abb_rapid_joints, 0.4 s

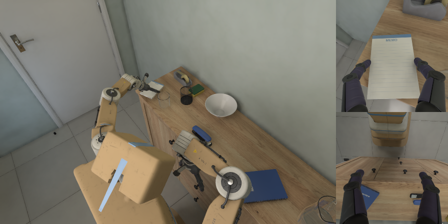R joints 119 -15 -88 89 -84 26 107, 282 36 166, 0 0 -100, 0 100 0, 126, tips 0 -74 146, 0 74 147. L joints 89 66 -115 41 -29 15 -168, 507 741 42, 60 23 -77, 36 -93 0, 99, tips 0 59 146, 0 -56 147. Torso joints 434. Camera -1 -316 1131, 33 57 -76, 81 -58 -8
T_ROB_R: MoveAbsJ [119.3,-15.5,-88.5,89.3,-84.0,25.9,106.5], vmax, fine, tool0;
T_ROB_R: g_MoveTo 126.1;
T_ROB_R: Set_thumb [0.0,-74.4,146.1];
T_ROB_R: Set_index [0.0,73.6,146.7];
T_ROB_L: MoveAbsJ [89.5,66.1,-114.5,40.7,-28.7,15.2,-167.7], vmax, fine, tool0;
T_ROB_L: g_MoveTo 98.7;
T_ROB_L: Set_thumb [0.0,58.9,146.0];
T_ROB_L: Set_index [0.0,-56.5,146.5];
Set_torso [434.4];

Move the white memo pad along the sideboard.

T_ROB_R: MoveAbsJ [120.4,-15.3,-89.8,89.9,-82.1,26.9,107.2], vmax, fine, tool0;
T_ROB_L: MoveAbsJ [97.4,67.8,-115.6,43.4,-35.1,13.6,-170.6], vmax, fine, tool0;
T_ROB_L: g_MoveTo 83.9;
T_ROB_L: Set_thumb [0.0,39.1,146.4];
T_ROB_L: Set_index [0.0,-27.5,146.2];
